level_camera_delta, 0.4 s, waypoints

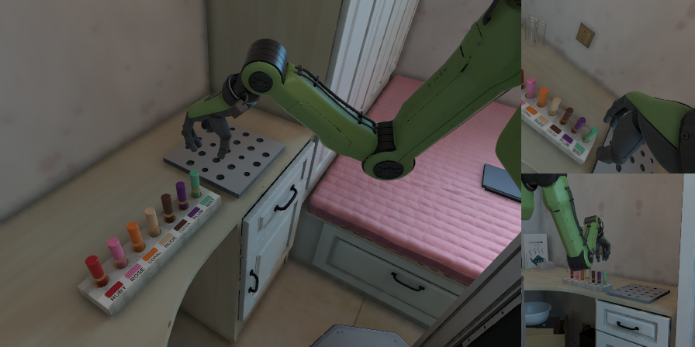R -80 417 533, 0 100 0, -90 0 44, 44, tips 15 17 124, 24 76 125, 7 77 125, -10 40 65. Camera 601, 4 67 74, 100 -6 0

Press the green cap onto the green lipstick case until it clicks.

R504501497500500500501t500500500i500500500m499501500r500500501
